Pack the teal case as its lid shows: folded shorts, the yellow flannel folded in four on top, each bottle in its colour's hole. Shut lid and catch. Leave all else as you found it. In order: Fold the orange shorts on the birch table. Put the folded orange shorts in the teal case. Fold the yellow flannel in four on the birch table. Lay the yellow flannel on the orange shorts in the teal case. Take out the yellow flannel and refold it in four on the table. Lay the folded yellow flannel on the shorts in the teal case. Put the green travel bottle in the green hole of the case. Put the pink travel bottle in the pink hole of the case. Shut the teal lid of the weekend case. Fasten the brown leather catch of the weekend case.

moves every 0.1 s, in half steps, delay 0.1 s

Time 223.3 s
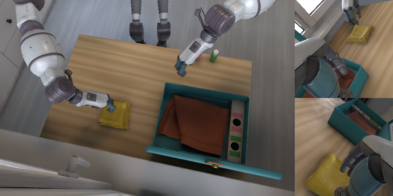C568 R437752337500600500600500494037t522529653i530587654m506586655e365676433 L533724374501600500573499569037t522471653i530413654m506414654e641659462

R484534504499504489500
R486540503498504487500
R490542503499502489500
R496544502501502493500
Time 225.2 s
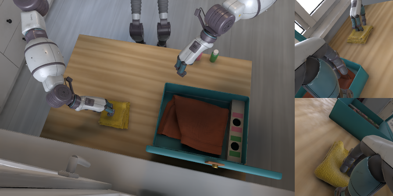C568 R434769338512599499599488490037t522529653i530587654m506586655e363688437 L533723374501600500573499569037t522471653i530413654m506414654e641659462

hold
hold
R502504499m500501500
hold
Ri500500501
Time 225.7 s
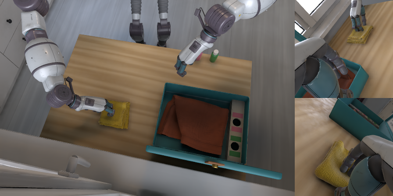C568 R434770338512599499599488490037t522529653i530586654m505586654e364688437 L533723374501600500573499569037t522471653i530413654m506414654e641659462

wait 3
Rt500502500i500498500m500500501
R502504499t500503499i500496499
R504504498t500509498i500493498m500498500
R504504500t501516496i500488497m500496499
R504504500t502523494i500483496m501493498
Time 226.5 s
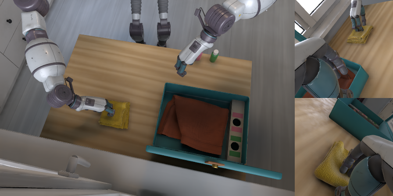C568 R435770338512599499599488490031t522533653i530583655m506585654e364688436 L533723374501600500573499569037t522471653i530413654m506414654e641659462

Rt503528491i499480494m501491497
R504504498t502523491i499483494m500491497
R504504498t502521492i499483494m500492498
R504504498t502520492i500482494
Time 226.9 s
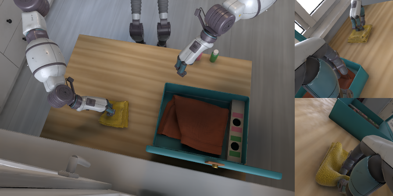C568 R436770338512599499599488490007t523548649i529574653m506577652e364688436 L533723374501600500573499569037t522471653i530413654m506414654e641659462

R504504498t502521491i500481493m500493498
R506506499t502522491i500480493m500493498
Rt502523491m500493498
R506504499i500479492m501493498
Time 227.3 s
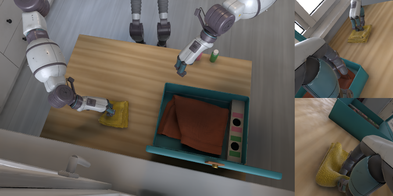C568 R436770338512599499599488490006t523548650i529574653m506575652e364688436 L533723374501600500573499569037t522471653i530413654m506414654e641659462

Rt502525490i500479492m501493498
R506504499i500478492m500492498
R506506499
R506504499t502526489i500477491m500492497
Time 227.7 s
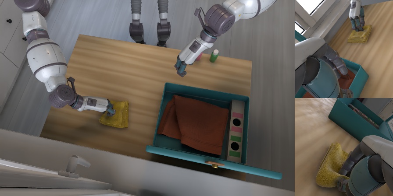C568 R437770337512599499599488490005t523548651i529573654m506574653e365688436 L533723374501600500573499569037t522471653i530413654m506414654e641659462

Rt503527489m501492497
Ri500477491
hold
Rt502528488m500492496
Ri498476490m500491496
hold
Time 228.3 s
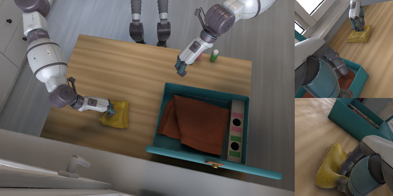C568 R437769337512599499599488490005t524547651i531572655m506572653e365688436 L533723374501600500573499569037t522471653i530413654m506414654e641659462

R502506499
hold
Rt504529488m501492497
R500500500
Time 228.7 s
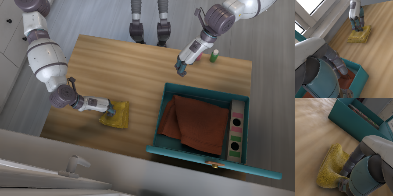C568 R438769337512599499599488490004t521548651i526573655m506572653e365688436 L533723374501600500573499569037t522471653i530413654m506414654e641659462

R502492499499500503500
R505480497i503475490m500491496
R510464497500500504500t504529487
R513446498501502506500
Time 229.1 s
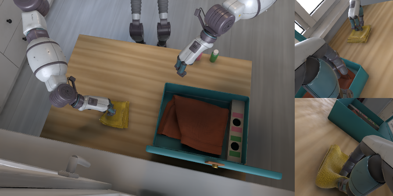C568 R438767337511599499599489490004t522548652i528573655m506572653e365687435 L533723374501600500573499569037t522471653i530413654m506414654e641659462

R520438499501506506500t503530487m501491496e495456494
R522440500501510506500e494454496
R527444500500512504500e493458499
R529446499502512504500i499475489e496462500
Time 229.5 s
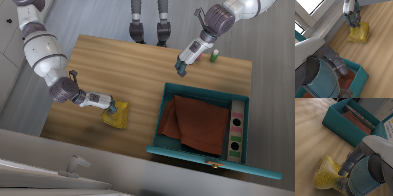C568 R442755337506600499599494485004t523548652i530572655m506571653e364679435 L533723374501600500573499569037t522471653i530413654m506414654e641659462

R531448500502512504500e500464496
R532446497502514504500e502462495
R533446499501516502500e499460498
R532446501499518503500
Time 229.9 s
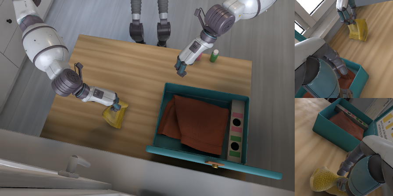C568 R447746337504600500597496477004t524547652i532572655m506571653e363671434 L533723374501600500573499569037t522471653i530413654m506414654e641659462

R532444501499518503500
R531448500501520502500
R531448500501520502500m501491496
R532448501501520502500e505450497
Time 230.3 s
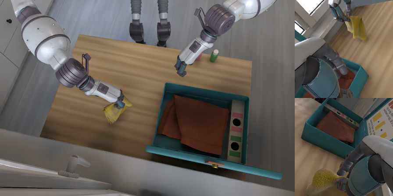C568 R455733337502600500593498463004t523547652i532571655m506571653e363663434 L533723374501600500573499569037t522471653i530413654m506414654e641659462

R528458501501516502500
R521468501501512502500
R510484502501506502500
hold
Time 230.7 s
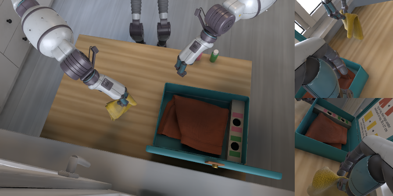C568 R459726337500600500588500453004t523547652i532571655m507571653e365655433 L533723374501600500573499569037t522471653i530413654m506414654e641659462

hold
Rt503531486
hold
hold
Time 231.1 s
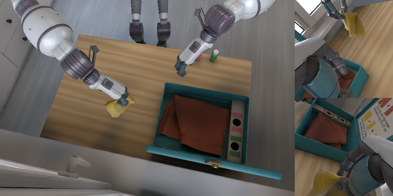C568 R459725337500600500588500453004t523547652i532571655m507571653e365654433 L533723374501600500573499569037t522471653i530413654m506414654e641659462

hold
hold
R500500500500502500500
hold
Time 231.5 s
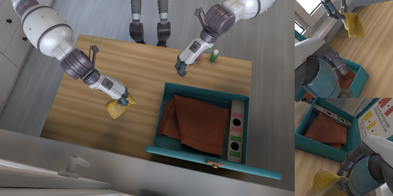C568 R459725337500600500588500453004t523547652i532571655m507571653e365654433 L533723374501600500573499569037t522471653i530413654m506414654e641659462

hold
hold
hold
hold
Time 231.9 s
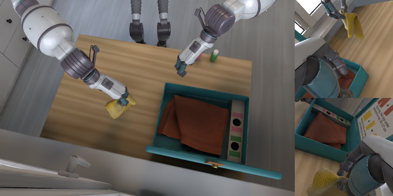C568 R460725337500600500588500452004t523547652i532571655m507571653e365654433 L533723374501600500573499569037t522471653i530413654m506414654e641659462

hold
hold
hold
hold
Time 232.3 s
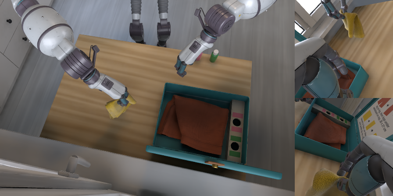C568 R459725337500600500588500452004t523547652i532571655m507571653e365654433 L533723374501600500573499569037t522471653i530413654m506414654e641659462

hold
hold
hold
hold
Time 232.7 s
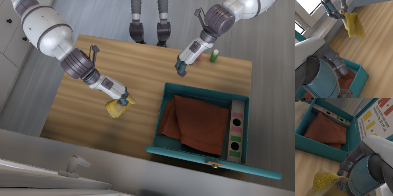C568 R459725337500600500588500452004t523547652i532571655m507571653e365654433 L533723374501600500573499569037t522471653i530413654m506414654e641659462

hold
hold
hold
hold
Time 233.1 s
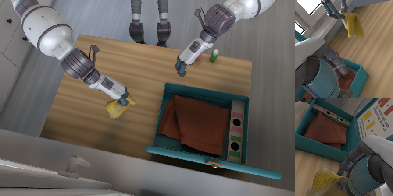C568 R459725337500600500588500452004t523547652i532571655m507571653e365654433 L533723374501600500573499569037t522471653i530413654m506414654e641659462

hold
hold
hold
hold
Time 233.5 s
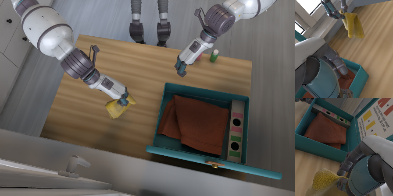C568 R459725337500600500588500452004t523547652i532571655m507571653e365654433 L533723374501600500573499569037t522471653i530413654m506414654e641659462

hold
hold
hold
hold
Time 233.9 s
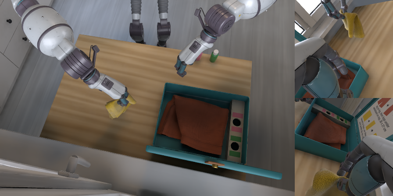C568 R459725337500600500588500452004t523547652i532571655m507571653e365654433 L533723374501600500573499569037t522471653i530413654m506414654e641659462

hold
hold
hold
hold
hold
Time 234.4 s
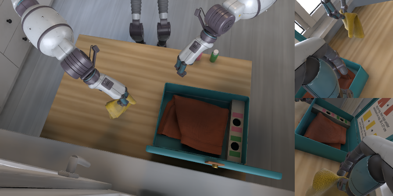C568 R459725337500600500588500452004t523547652i532571655m507571653e365654433 L533723374501600500573499569037t522471653i530413654m506414654e641659462

hold
R512490501500504500500 L508498503
R522480500500510500500 L519498506m500499500
R538466500500516500500 L533496508
R548458502500522500500e519454493 L543496509499502503500
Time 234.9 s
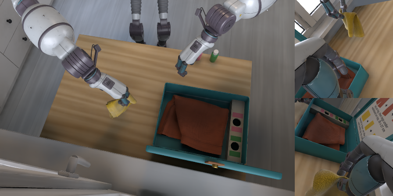C568 R461724337500600500586500449004t523547652i532571655m507571653e365653433 L534723374501600500573499568037t522471653i530413654m506414654e642659464

R556454500500524500500e527446491 L546496510499504503500
R558458499500526500500m500490496e534446487 L545498513500504500500i500499500
R559462497499526498500e537444488 L544496511500504500500
R559468492497528499500e544448484 L546498510t500501500
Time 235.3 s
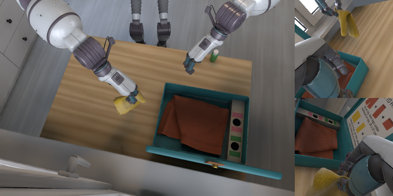C568 R471716337500600501578501438004t522547652i532571655m507572653e371643430 L542723376500600500574500567037t522471653i530413654m506413654e646660471

R562476489498528501500e553456480 L545500508500504500500
R565482487500530500500e560462476 L545500508500504500500
R568490483500530500500e564466476 L543502509500504500500
R567494481500528500500e570468475 L542500508500504500500i500499500m500499500
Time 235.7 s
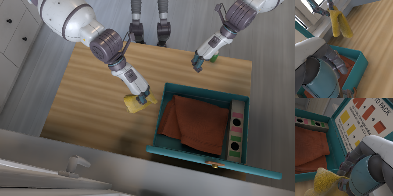C568 R484710335500600500562500422003t521547652i532570655m506572654e381634427 L552722378500600500576501565039t521472653i530413654m506413654e650660478

R569496480498528501500e574468478 L538500508502504499500
R566494480497528499500e576474477 L539500505502504499500
R567496481497528499500e577478479 L536502504500504500500
R566496480500528500500e579484479 L534504505500504500500t500501500
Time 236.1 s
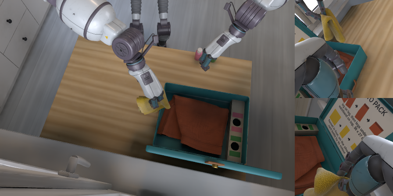C568 R498709331500600500545500411003t520547652i532570654m506572654e396628422 L560722380500600500578500563039t521472653i530412654m506412654e652661483

R568498479500526500500e584490479 L532504506500504500500
R568498479498526501500e585494481 L534502505500506500500m500499500
R567500481498528501500e588494484 L534504505
R569498480498528501500e590496487 L534504505500504500500t500501500i500499500
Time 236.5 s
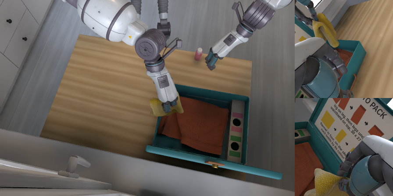C568 R512709327500600500527500404003t519547652i532569654m506572654e412626418 L567723381500600500580501560040t521472653i530412654m506412654e654662488

R568502479497526499500t507531487e588502488 L532504506502504499500
R567504477496522500500e589506490 L530504505502506499500m500499500
R562508473496520500500e588514491 L527504504500506500500
R561512471496518500500i497478491m500488495e587520494 L525506505t500501500i500499500
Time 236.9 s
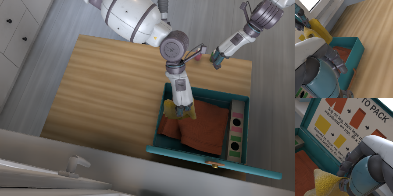C568 R525709322500600499509499400003t518548652i532569654m506572654e431626415 L574723382500600500582500557042t521473653i530411654m506411654e655662491

R560514467496518500500 L525502505500504500500
R560516467494516501500t507532486e582544494 L522504504500504500500t500502500m500499500
R556522465494518501500i491483492e579568491 L524506503500504500500
R550528461494520501500t508532486i490486493m501488495e575582493 L527506504500506500500i500499500m500499500
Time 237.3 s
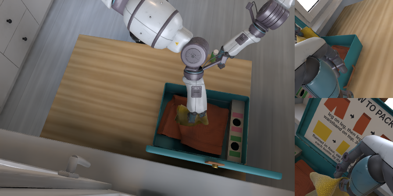C568 R538711316500600497497497400000t517548652i539562653m505572654e448632414 L579724383499600500584501555043t521474653i530410654m506410654e656663494

R537536463494522501500i491485493e572588497 L534508505502506499500m500499500
R526542464492522502500i496481491e566586502 L539506505500506500500t500502500i500498500m500498500
R512556471489514501500t513532487e538584499 L536508509500506500500m500499500
R501562479487506502500t514532487e509580495 L532506506500506500500m500499500
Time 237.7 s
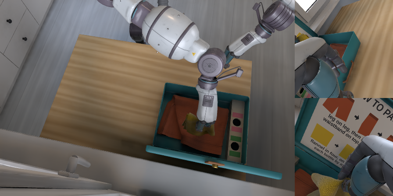C568 R545717309499600494484494402000t512549651i528565654m505573655e463650413 L584726384499600500586500552045t521475653i530409654m506409654e657663496

R493558486487500502500i502479491e494566492 L524506503
R495542489m502486494e494550496 L516504501499504498500
R497520495i501479490
R500508500498500501500t512533486 L504502503
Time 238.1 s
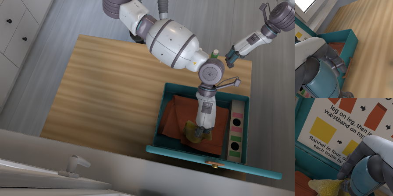C568 R546728305497599487479487403000t512548651i530564654m505573655e464663412 L590727385499600500587501549048t521476653i530408654m506408654e658664498

Rm500486493
hold
hold
hold
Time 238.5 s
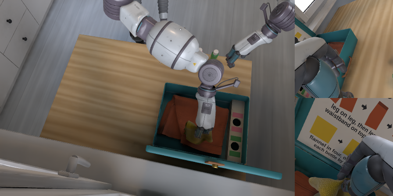C568 R546729305497599486480486403000t512548651i530564654m505572655e465664412 L591727385500600499588500548048t521476653i530408654m506408654e658664499

hold
hold
hold
hold
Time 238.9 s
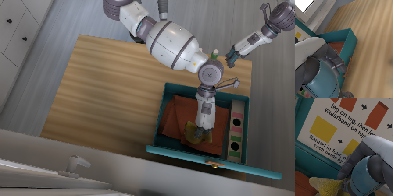C568 R546730304497599486480486403000t512548651i529564654m505572655e464664412 L591727385500600499588500548048t521476653i530408654m506408654e658664498

hold
hold
hold
hold
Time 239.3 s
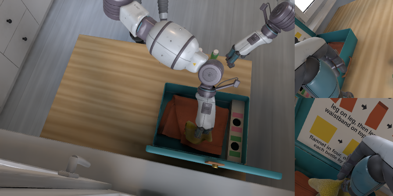C568 R546730304497599486480486403000t512548651i529564654m505572655e464664412 L591727385500600499588500548048t521476653i530408654m506408654e658664498

hold
hold
hold
hold
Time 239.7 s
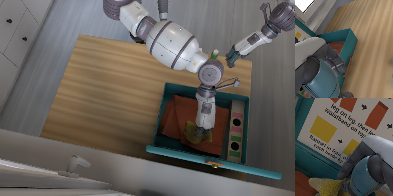C568 R546730304497599486480486403000t512548651i529564654m505572655e464664412 L591727385500600499588500548048t521476653i530408654m506408654e658664498

hold
hold
hold
hold
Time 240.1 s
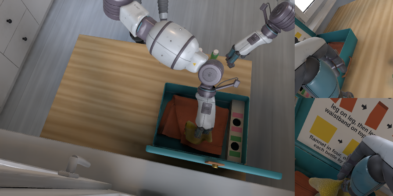C568 R546730304497599486480486403000t512548651i529564654m505572655e464664412 L591727385500600499588500548048t521476653i530408654m506408654e658664498

hold
hold
hold
hold
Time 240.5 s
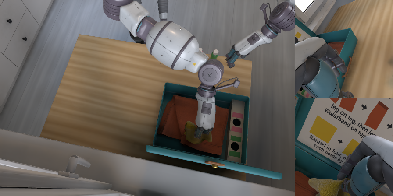C568 R546730304497599486480486403000t512548651i529564654m505572655e464664412 L591727385500600499588500548048t521476653i530408654m506408654e658664498

hold
hold
R502510499498500501500
R502520499496500500500e497524499
